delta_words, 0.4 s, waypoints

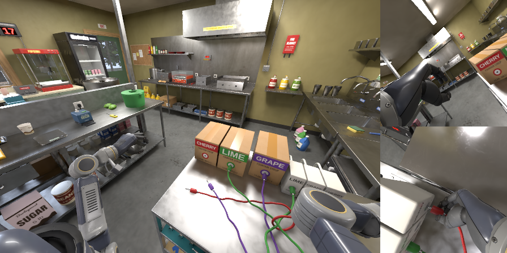R 605 578 294, -42 64 64, 64 71 -29, 9, tips 21 33 126, 28 62 128, 6 52 123, -10 43 55, -22 42 51. L -227 381 491, 34 70 63, -33 71 -62, 29, tips 15 -25 125, 24 -69 126, 7 -69 125, -10 -40 66, -22 -39 59. Base. Camera 639, 0 49 87, 100 0 0

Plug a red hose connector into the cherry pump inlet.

R away 3 tipaway 0 close 9t499539481i492474489m499489494r500500500l500500500 L right 1 away 1 tipaway 0 open 1t499500500i500499500r500500500l500500500 B500500500
